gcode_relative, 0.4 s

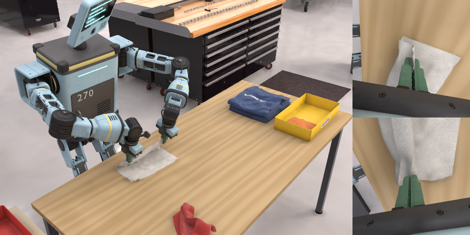R 389 -52 83, -24 0 -97, 97 1 -24, 2. L 404 169 85, -32 0 -95, 95 1 -32, 2. Base. Camera 1522 -909 1138, -59 62 -51, 73 68 -2

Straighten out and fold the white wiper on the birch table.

T1 G91 G1 X19.3 Y-0.8 Z-27.5 A-0.2 B4.1 C0.0 S0.0
T2 G91 G1 X22.3 Y-1.9 Z-27.9 A0.1 B5.8 C0.0 S0.0
